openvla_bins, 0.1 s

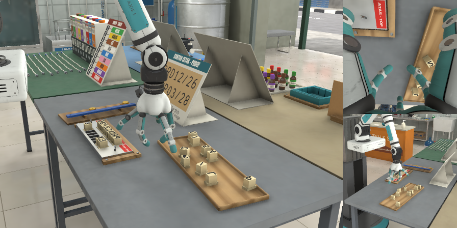R -53 75 1121, -2 94 35, 91 16 -37, 158, tips 0 -119 127, 112 -36 129, 15 21 147, -69 95 130, -25 -8 147. Base. Camera 530, 0 -94 -34

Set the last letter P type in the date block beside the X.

148 131 117 128 127 128 255 128 128 128 128 128 128 128 128 128 128 128 128 128 128 128 128 128 128
